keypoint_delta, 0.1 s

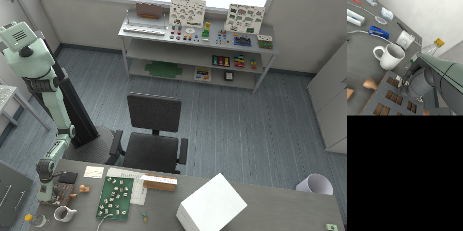R -675 1426 290, 0 100 0, -17 0 -99, 7, tips 19 37 149, 21 73 150, 8 54 76, -13 52 68. Base. Camera 1500, 4 84 55, 100 -5 0

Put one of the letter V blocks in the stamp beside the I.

R499504499499499493502499508t501514496i502487496m500500500r500499500 B500500500
